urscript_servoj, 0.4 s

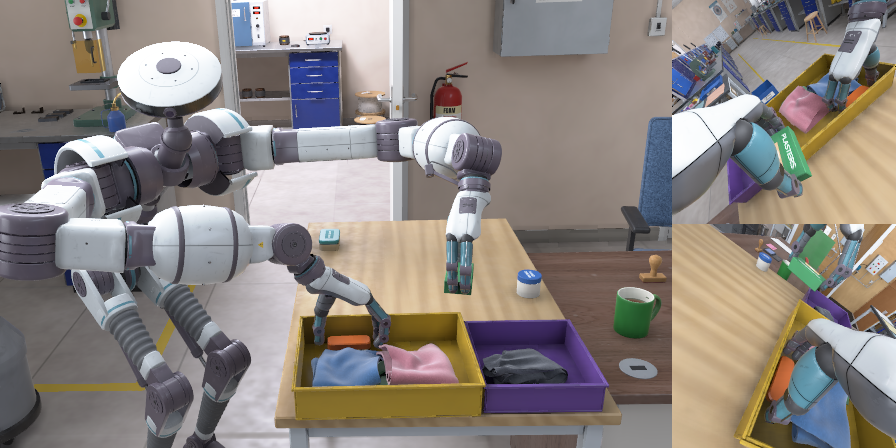R joints 138 43 -107 110 75 -46 35, 752 -39 39, -1 1 -100, 76 65 0, 100, tips 21 -2 153, 30 118 155, 6 119 155. L joints 129 41 -83 77 107 -66 -28, 893 155 151, 0 0 -100, -47 88 0, 89, tips 22 0 154, 30 -110 155, 6 -110 154. Torso joints 273. Base. Camera 1523 -931 757, -62 69 -37, 75 66 -3
servoj([2.4125, 0.7492, -1.8677, 1.9227, 1.3172, -0.8028, 0.6039]) # right
rq_move(40) # right
set_thumb([0.021, -0.002, 0.153]) # right
set_index([0.030, 0.118, 0.155]) # right
set_middle([0.006, 0.119, 0.155]) # right
servoj([2.2573, 0.7115, -1.4484, 1.3446, 1.8618, -1.1503, -0.4880]) # left
rq_move(63) # left
set_thumb([0.022, 0.000, 0.154]) # left
set_index([0.030, -0.110, 0.155]) # left
set_middle([0.006, -0.110, 0.154]) # left
set_torso([0.273])
set_base([0.000, 0.000, 0.0000])

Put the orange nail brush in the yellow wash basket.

servoj([2.4488, 0.7619, -1.8350, 1.9282, 1.3710, -0.8382, 0.5868]) # right
rq_move(39) # right
set_thumb([0.021, -0.003, 0.153]) # right
servoj([2.2582, 0.7021, -1.4480, 1.3464, 1.8560, -1.1480, -0.4760]) # left
rq_move(95) # left
set_thumb([0.022, -0.012, 0.155]) # left
set_index([0.030, -0.103, 0.155]) # left
set_middle([0.006, -0.106, 0.154]) # left
set_base([0.000, 0.000, 0.0001])
